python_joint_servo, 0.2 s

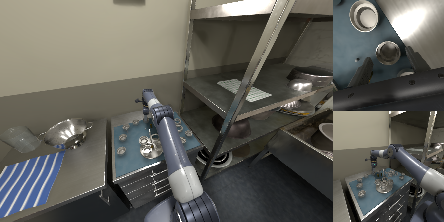R joints 2 70 23 9 84 107, 738 14 64, 5 16 -99, 94 -34 -1, 69. Torso joints 502. Base. Camera 22 121 671, 73 -30 -61, -38 -93 0
arm.servo_j([0.034, 1.229, 0.408, 0.166, 1.463, 1.866])
arm.gripper.move(0.069)
torso.move(0.502)
base.move(0.000, 0.000, 0.000)

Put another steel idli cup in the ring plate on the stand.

arm.servo_j([0.033, 1.234, 0.418, 0.165, 1.447, 1.864])
